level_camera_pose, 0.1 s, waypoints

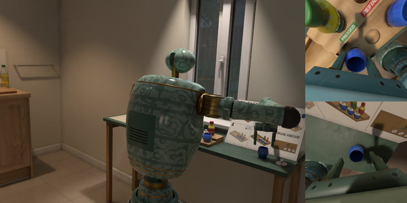R 618 452 1385, 0 100 0, 97 0 -24, 78. L 247 482 1673, 0 100 1, -23 1 -97, 56. Base. Camera 1314, 1 17 99, 100 -3 0
R655613596500600500597500476078 L562620668500600501477501403056 B500500500

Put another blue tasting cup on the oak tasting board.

L562623668501600501477501403049
